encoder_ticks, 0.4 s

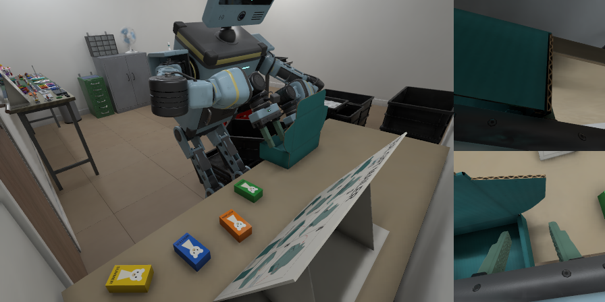R joints 123 38 -98 130 -125 85 -85, 481 -125 111, 55 1 -84, 1 -100 0, 56. L joints 87 35 -79 128 -152 97 -96, 470 112 22, 58 -1 -81, 1 100 0, 9. Torso joints 376. Base. Camera 870 -717 478, -64 58 -50, 69 72 -5
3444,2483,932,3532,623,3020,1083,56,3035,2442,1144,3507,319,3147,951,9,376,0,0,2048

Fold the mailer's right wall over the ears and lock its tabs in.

3468,2715,940,3511,777,2936,813,56,3089,2300,1109,3349,334,3123,967,1,377,0,0,2048
